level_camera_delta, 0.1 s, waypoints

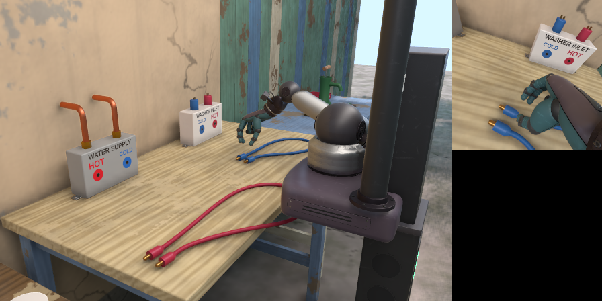R 77 453 1357, -25 94 -24, -76 -3 65, 27, tips 15 26 124, 24 68 125, 6 68 125, -10 40 66, -21 39 59. Base. Camera 521, 0 34 94, 100 0 0

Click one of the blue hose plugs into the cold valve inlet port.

R490535490500502500501t500499500i500500500m500499500r500500501l500500500 B500500500
